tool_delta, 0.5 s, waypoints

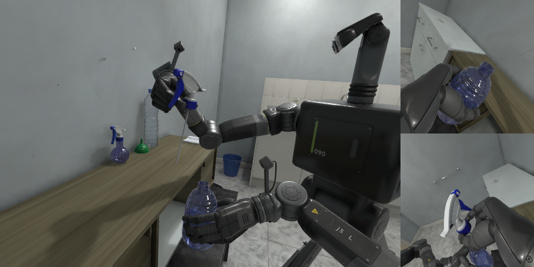R -29 44 461, 72 43 -55, -60 -3 -80, 16, tips 15 25 124, 16 66 125, 6 45 63, -10 42 56, -22 41 51. L 17 307 419, -76 38 52, 57 0 82, 66, tips 16 -7 124, 21 -87 125, 4 -90 125, -12 -93 122, -28 -91 109. Camera 385, 2 24 97, 100 -7 0

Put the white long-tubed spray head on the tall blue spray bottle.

R519480548501517505485t504521494i502482495m500499501r500501500l500500500 L501500500500500500485t502461493i500521498m500512498r500506501l499500500
